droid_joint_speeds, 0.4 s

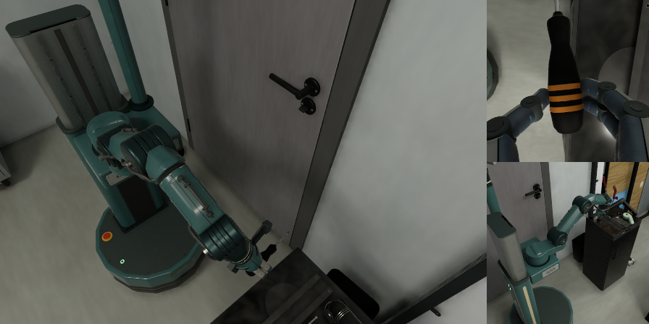R joints 6 -10 46 66 22 63 -13, 638 87 851, 9 33 -94, 99 10 13, 25, tips 0 -22 122, 10 17 122, -10 18 122. Torso joints 564. Camera 839 -127 1594, -49 41 -77, 64 76 0

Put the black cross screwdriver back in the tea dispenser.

[0.03, 0.16, 0.08, 0.09, 0.40, -0.41, 0.49, 0.91, 0.000, 0.000, 0.000, 0.000, 0.000, 0.000, 0.000, 0.000, 0.000, 0.000]
